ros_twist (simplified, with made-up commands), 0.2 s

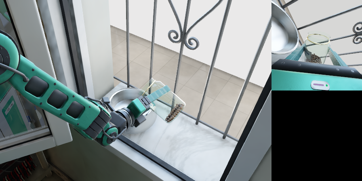R 989 -152 151, 98 -11 -19, 12 -44 89, 99. Camera 385 -485 840, 58 42 -69, 59 -80 1

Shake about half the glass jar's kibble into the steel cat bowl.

twist: {linear: {x: 0.001, y: 0.060, z: -0.007}, angular: {x: -0.52, y: 0.23, z: 0.47}}
gripper: {position: 0.089}
